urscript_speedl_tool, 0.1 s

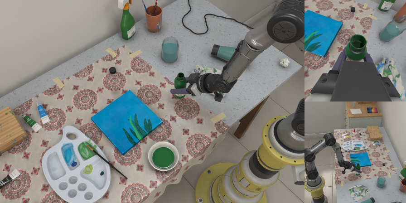R 85 845 601, -57 70 43, 54 -6 84, 45. Camera 937, -1 85 53, 100 1 0

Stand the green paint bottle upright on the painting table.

speedl(in_tool([-0.062, 0.024, 0.076, 0.01, 0.02, 0.11]), a=5)
rq_move(129)
